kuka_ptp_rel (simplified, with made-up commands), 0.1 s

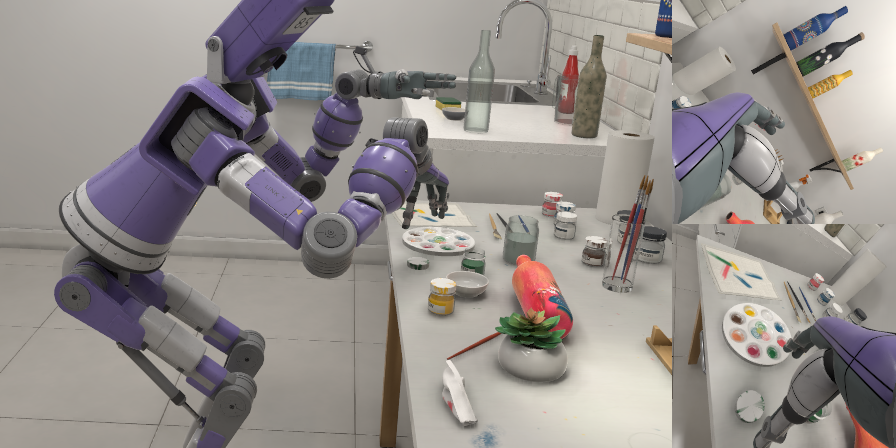R joints 90 30 -41 112 61 -89 9, 527 -43 109, 0 0 -100, 64 77 0, 96, tips 15 -12 123, 23 106 124, 6 106 125, -10 40 66. L joints 66 29 10 132 57 -63 98, 539 168 370, 38 -91 14, -92 -38 5, 96, tips 15 12 123, 23 -106 124, 6 -106 125, -10 -40 66. Torso joints 271. Camera 353 -1591 612, -1 95 -32, 100 2 4

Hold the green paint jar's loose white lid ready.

R: SET_index({index_x 0.2, index_y -1.0, index_z 0.5})
L: SET_index({index_x 0.6, index_y 1.1, index_z 0.5})
